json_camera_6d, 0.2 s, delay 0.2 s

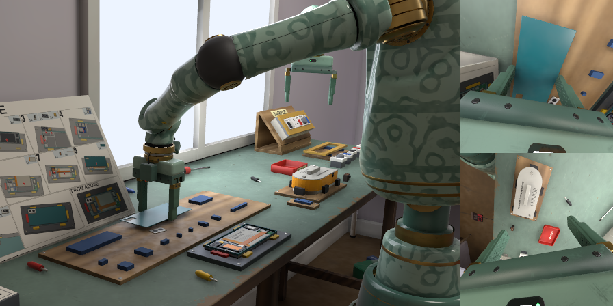R 222 -153 1560, -5 98 20, -100 -6 2, 110. L -163 129 1248, -5 98 20, 85 15 -51, 75. Camera 415, 5 -98 -20
{"right": {"position": [0.222, -0.153, 1.560], "rotation": [-0.034, 0.199, -0.979, -0.998, -0.057, 0.023], "gripper": 0.110}, "left": {"position": [-0.163, 0.129, 1.248], "rotation": [0.525, -0.148, 0.838, 0.849, 0.149, -0.506], "gripper": 0.075}}

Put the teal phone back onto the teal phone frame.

{"right": {"position": [0.222, -0.152, 1.560], "rotation": [-0.034, 0.199, -0.979, -0.998, -0.057, 0.023], "gripper": 0.110}, "left": {"position": [-0.155, 0.116, 1.241], "rotation": [0.525, -0.147, 0.838, 0.850, 0.150, -0.506], "gripper": 0.072}}
